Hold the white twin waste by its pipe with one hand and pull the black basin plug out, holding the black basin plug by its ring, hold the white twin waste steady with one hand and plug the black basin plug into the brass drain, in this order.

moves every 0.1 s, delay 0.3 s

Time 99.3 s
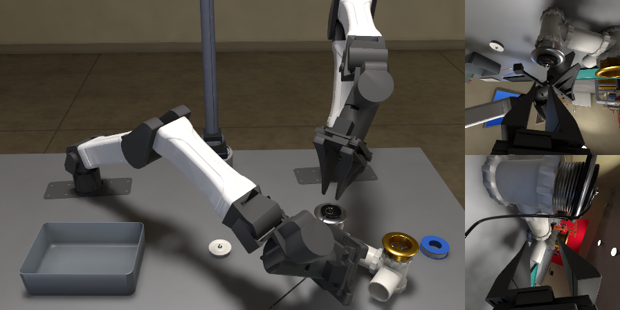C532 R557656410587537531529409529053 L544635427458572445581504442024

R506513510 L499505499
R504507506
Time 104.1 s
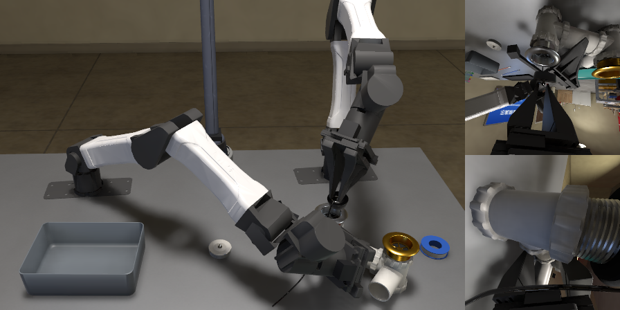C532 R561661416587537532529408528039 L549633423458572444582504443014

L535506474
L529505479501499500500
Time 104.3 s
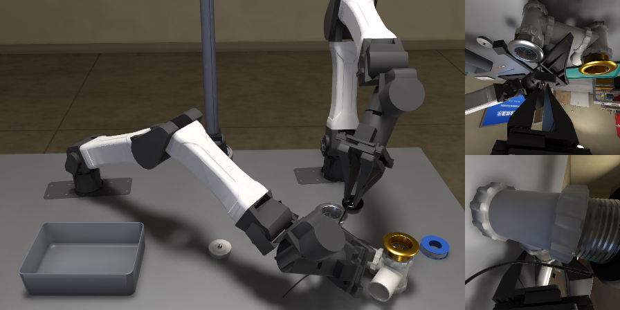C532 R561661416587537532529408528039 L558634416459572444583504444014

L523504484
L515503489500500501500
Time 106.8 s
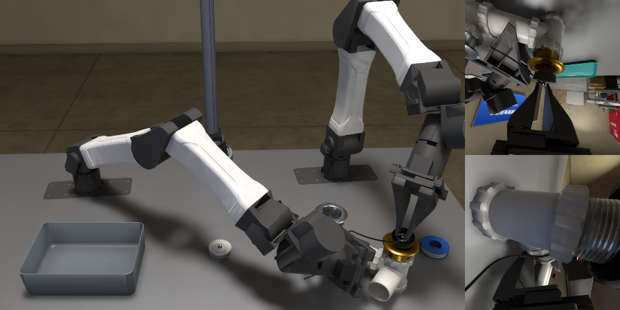C532 R561661416587537532529408528039 L570639404460572443584504446014

L501507501
L503510504502499499500
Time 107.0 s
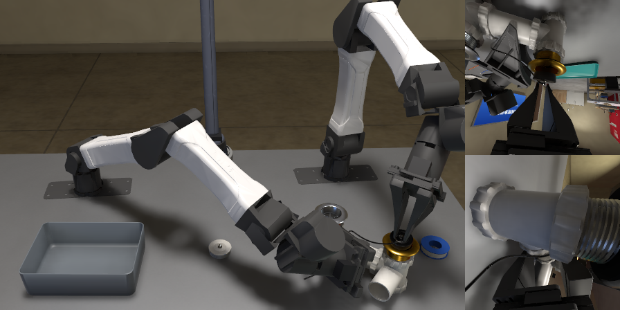C532 R561661416587537532529408528039 L570640404460571443584504446014

L505513508505498498500
L506515511507497497500
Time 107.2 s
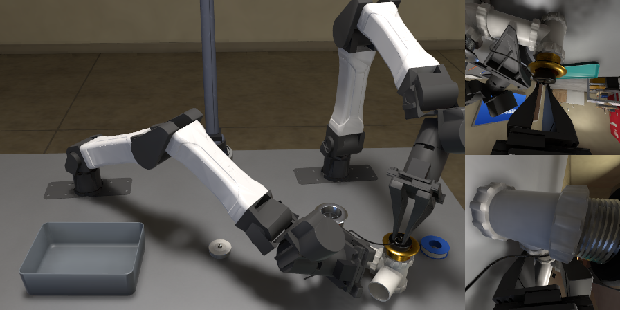C532 R561661416587537532529408527039 L570640403459570441584503445014

L507516512508497497500
L507517512
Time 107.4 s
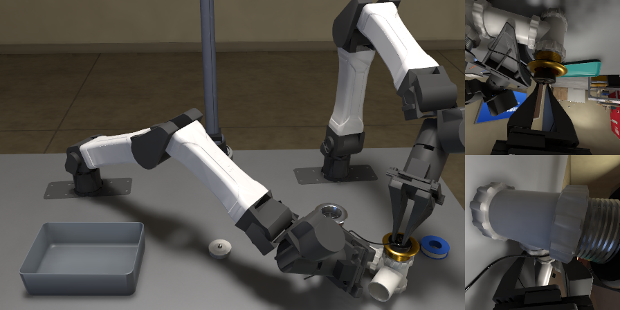C532 R561661416587537532529408527039 L570641403459569441584503445014

hold
hold
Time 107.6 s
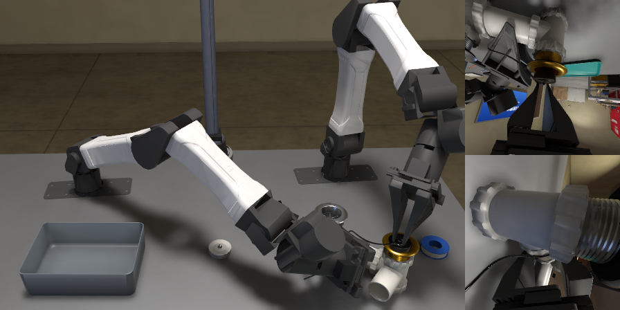C532 R561661416587537532529408527039 L570641403459569441584503446014

L505511509506498497500
L503506505504499498500
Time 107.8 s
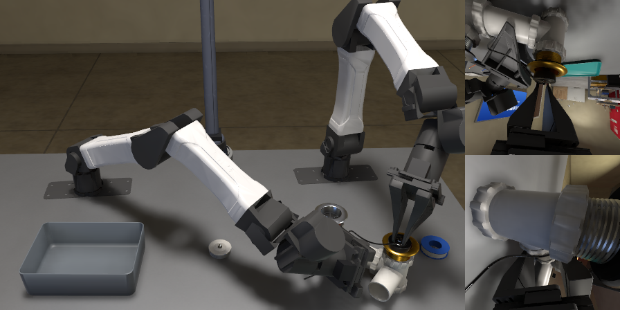C532 R561661416587537532529408527039 L570641403458569440584503445014

L502501503502499499500
L502497501501499499500
L502495502
L503493503502499498500
L503495504503499498500
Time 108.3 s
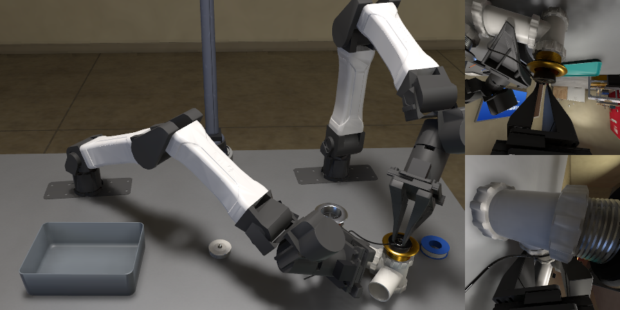C532 R561661416587537532529408527039 L570640403458568440584504445014

L503497504
L503500502
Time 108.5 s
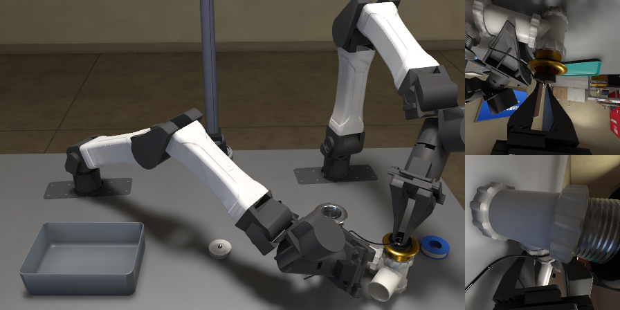C532 R561661416587537532529408527039 L570639403458569441584504445014

L502501501501500499500
hold
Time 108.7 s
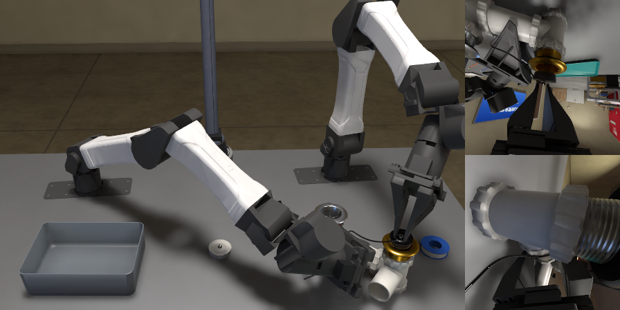C532 R561661416587537532529408527039 L570638404459570442584504446014

hold
L501501500500500499500
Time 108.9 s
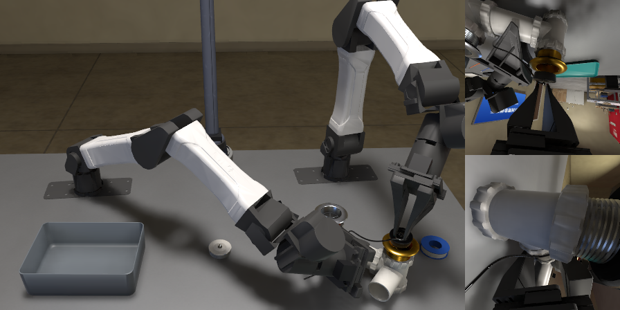C532 R561661416587537532529408527039 L570638404459571442584504446014

hold
hold
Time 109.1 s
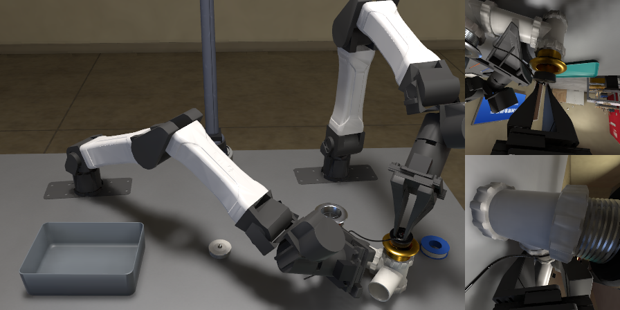C532 R561661416587537532529408527039 L570638404459571442584504446014

hold
hold
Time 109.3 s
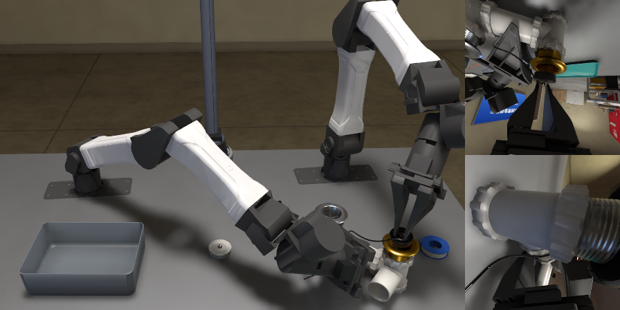C532 R561661416587537532529408527039 L570638404459571442584504446014

hold
hold
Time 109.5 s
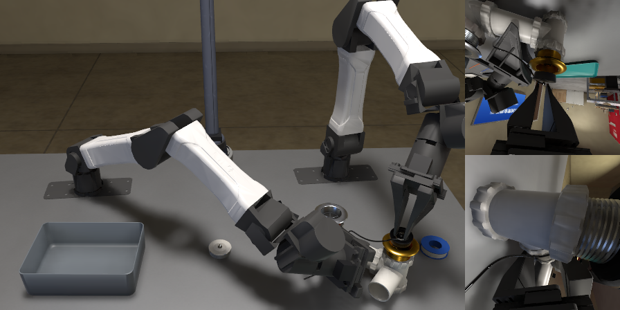C532 R561661416587537532529408527039 L570638404459571442584504446014

hold
hold
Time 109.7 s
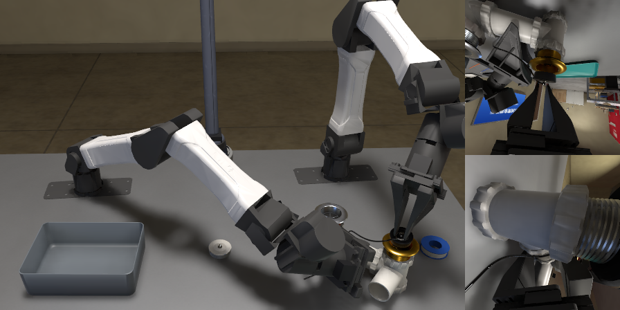C532 R561661416587537532529408527039 L570638404459571442584504446014

hold
hold
